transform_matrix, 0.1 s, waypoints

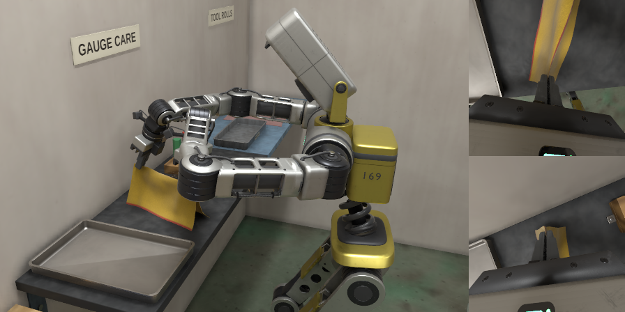R 620 -24 986, 44 -13 -89, -29 -96 -1, 2. L 433 63 984, 19 -9 -98, -42 -91 0, 2. Base. Camera 73 1161 1553, 19 -90 -39, -98 -21 1
right matrix: 0.851 -0.290 0.437 0.620 -0.261 -0.957 -0.127 -0.024 0.455 -0.006 -0.891 0.986; gripper: 0.002
left matrix: 0.888 -0.419 0.191 0.433 -0.409 -0.908 -0.092 0.063 0.211 0.003 -0.977 0.984; gripper: 0.002
base: 0.000 0.000 0.000

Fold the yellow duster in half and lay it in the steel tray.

right matrix: 0.774 -0.498 0.391 0.616 -0.447 -0.867 -0.220 -0.031 0.449 -0.004 -0.893 1.034; gripper: 0.004
left matrix: 0.757 -0.633 0.161 0.450 -0.619 -0.774 -0.130 0.107 0.207 -0.001 -0.978 1.034; gripper: 0.005
